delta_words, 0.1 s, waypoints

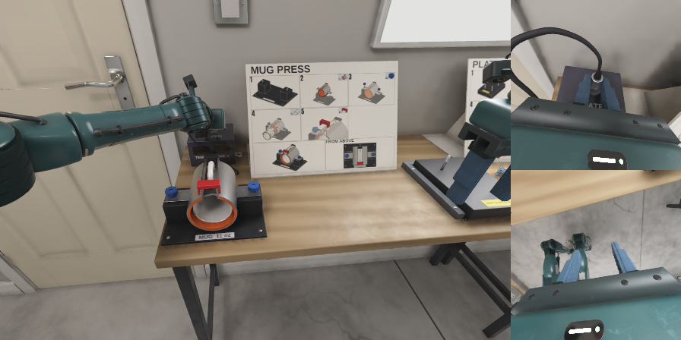R 302 211 242, 0 100 0, 100 0 10, 56. L -131 294 637, 0 49 87, 100 0 0, 19. Base. Head -5 36. Camera 409, 0 59 81, 100 0 0

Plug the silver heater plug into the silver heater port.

R left 1 down 1 away 1 tipaway 1 L left 1 down 6 away 1 tipaway 0 close 19 B500500500 E501499
